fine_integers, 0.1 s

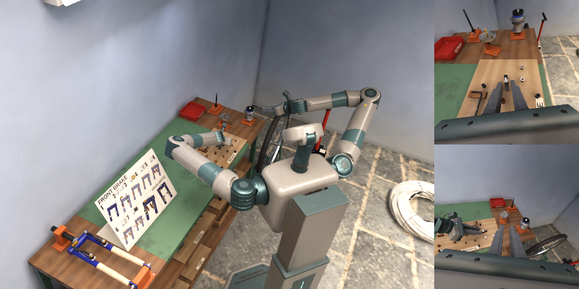R 663 -205 320, 80 24 -55, 29 -96 0, 16. L 758 -2 51, 56 -45 -70, -62 -78 0, 24. Base. Camera -812 804 1568, 68 -33 -66, -39 -92 6
66332,-20508,31986,-26245,-3826,-14046,1627,75791,-206,5061,25263,-8858,10676,2384,0,0,0

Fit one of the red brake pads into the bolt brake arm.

66368,-20503,31956,-26246,-3834,-14052,1627,75845,-62,3142,25200,-8971,10669,2384,7,-16,-5
